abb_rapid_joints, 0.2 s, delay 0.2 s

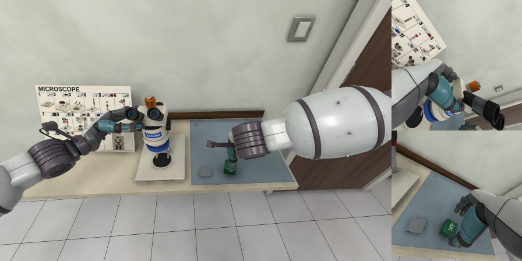R joints 130 48 -122 129 40 -76 110, 631 -168 834, 1 -1 -100, 96 -27 1, 69, tips 21 13 153, 34 102 154, 9 102 155. L joints 59 69 -47 120 38 -1 124, 684 166 998, 16 -99 0, -98 -16 13, 74, tips 18 -20 156, 33 -111 157, 9 -118 154. Torso joints 398. Base. Head -3 43. Camera 231 -4 1354, 73 -4 -68, -5 -100 0
T_ROB_R: MoveAbsJ [129.8,48.3,-122.4,129.4,40.1,-76.3,110.1], vmax, fine, tool0;
T_ROB_R: g_MoveTo 68.7;
T_ROB_R: Set_thumb [21.3,13.2,152.9];
T_ROB_R: Set_index [33.8,102.2,154.4];
T_ROB_R: Set_middle [9.0,102.4,154.8];
T_ROB_L: MoveAbsJ [59.1,69.1,-47.0,120.4,38.0,-0.7,124.1], vmax, fine, tool0;
T_ROB_L: g_MoveTo 74.2;
T_ROB_L: Set_thumb [18.0,-20.0,156.1];
T_ROB_L: Set_index [32.7,-110.9,157.1];
T_ROB_L: Set_middle [8.8,-118.3,154.3];
Set_torso [398.0];
Set_base [0.0,0.0,0.0];
Set_head [-3.1,42.7];

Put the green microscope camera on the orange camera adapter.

T_ROB_R: MoveAbsJ [128.5,48.1,-122.7,128.9,38.7,-76.0,110.7], vmax, fine, tool0;
T_ROB_R: g_MoveTo 68.6;
T_ROB_R: Set_thumb [21.2,13.5,152.9];
T_ROB_R: Set_index [33.6,101.7,154.5];
T_ROB_R: Set_middle [9.0,101.9,154.8];
T_ROB_L: MoveAbsJ [58.1,68.6,-45.8,120.4,37.8,-1.2,123.9], vmax, fine, tool0;
T_ROB_L: g_MoveTo 59.6;
T_ROB_L: Set_thumb [19.6,-35.7,154.7];
T_ROB_L: Set_index [31.7,-100.4,157.7];
T_ROB_L: Set_middle [8.9,-118.3,154.3];
Set_base [-0.1,0.0,0.0];
Set_head [-2.9,42.8];
